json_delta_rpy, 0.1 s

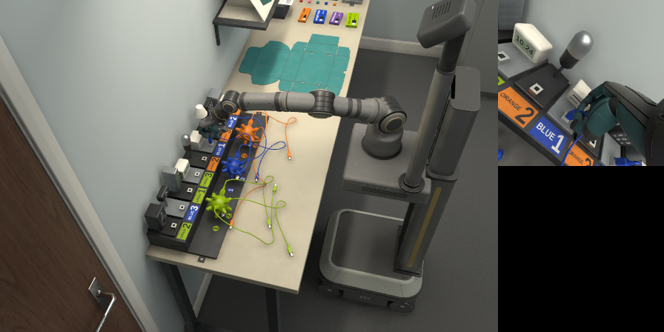R 692 137 122, -3 2 -100, 100 0 -3, 0, tips 15 30 91, 16 46 92, 6 37 56. Base. Camera 105 1312 1491, 23 -60 -77, -96 -27 -7

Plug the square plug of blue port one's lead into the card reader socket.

{"arm": {"position": {"x": 0.4, "y": 0.3, "z": -1.8}, "rotation": {"roll": -0.6, "pitch": -0.7, "yaw": -0.1}}}
